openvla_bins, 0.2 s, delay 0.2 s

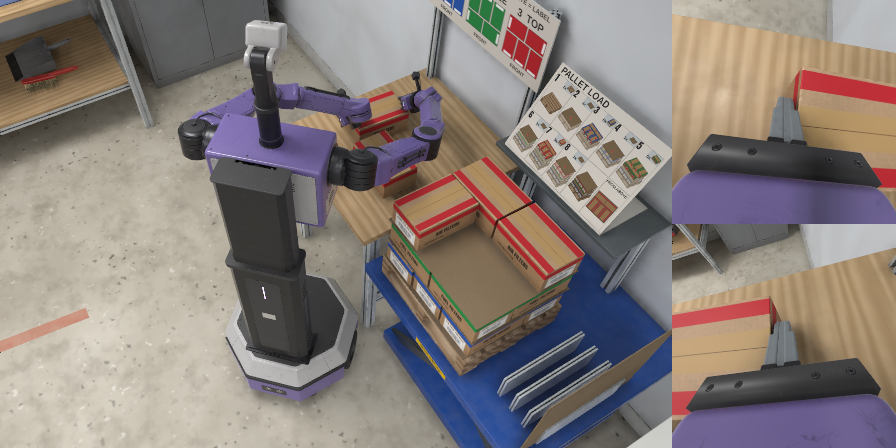R 247 -475 2380, -40 -17 90, 87 -38 31, 0. L 38 -387 2323, -20 1 98, 91 -37 19, 0. Base. Camera 1705, -2 -60 -80

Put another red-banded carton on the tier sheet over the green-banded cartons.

128 127 127 128 128 128 0 128 127 127 128 128 128 1 128 128 128
